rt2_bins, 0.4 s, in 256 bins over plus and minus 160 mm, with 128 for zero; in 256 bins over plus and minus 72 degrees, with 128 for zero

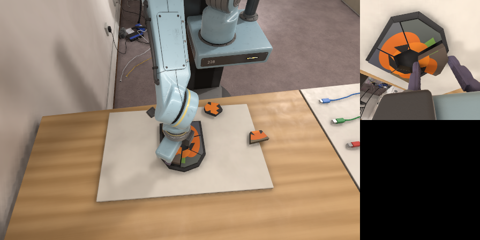R 568 -240 56, -1 0 -100, 82 -57 -1, 52. Base. Camera 810 -260 575, -53 6 -84, 13 99 -1

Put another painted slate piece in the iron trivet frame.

0 128 128 121 128 127 129 106 128 128 128
